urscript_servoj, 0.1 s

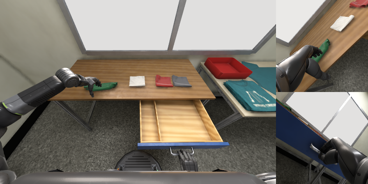R joints -21 53 -73 100 -99 -85 133, 154 -259 759, 74 -1 -67, 67 2 74, 1, tips 15 42 123, 20 57 126, 4 58 125, -13 60 122, -28 56 109. L joints 56 62 -59 106 57 -61 32, 501 289 971, 0 0 -100, -98 21 0, 83, tips 15 2 125, 21 -96 126, 4 -95 125, -12 -96 122, -28 -97 106. Torso joints 357. Base. Head 0 49. Camera 72 0 1446, 66 0 -75, 0 -100 0
servoj([-0.3751, 0.9295, -1.2810, 1.7517, -1.7357, -1.4872, 2.3270]) # right
rq_move(253) # right
set_thumb([0.015, 0.042, 0.123]) # right
set_index([0.020, 0.057, 0.126]) # right
set_middle([0.004, 0.058, 0.125]) # right
set_ring([-0.013, 0.060, 0.122]) # right
set_little([-0.028, 0.056, 0.109]) # right
servoj([0.9769, 1.0804, -1.0342, 1.8566, 0.9883, -1.0706, 0.5500]) # left
rq_move(35) # left
set_thumb([0.015, 0.002, 0.125]) # left
set_index([0.021, -0.096, 0.126]) # left
set_middle([0.004, -0.095, 0.125]) # left
set_ring([-0.012, -0.096, 0.122]) # left
set_little([-0.028, -0.097, 0.106]) # left
set_torso([0.357])
set_base([0.000, 0.000, 0.0000])
set_head([-0.0013, 0.8487])

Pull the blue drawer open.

servoj([-0.3895, 0.9276, -1.2873, 1.7498, -1.7487, -1.5042, 2.3366]) # right
rq_move(255) # right
set_thumb([0.019, 0.072, 0.107]) # right
set_index([0.020, 0.038, 0.117]) # right
set_middle([0.005, 0.050, 0.121]) # right
set_ring([-0.012, 0.055, 0.120]) # right
set_little([-0.027, 0.053, 0.109]) # right
servoj([0.9765, 1.0813, -1.0341, 1.8576, 0.9882, -1.0702, 0.5504]) # left
rq_move(34) # left
set_middle([0.004, -0.096, 0.125]) # left
set_ring([-0.012, -0.097, 0.122]) # left
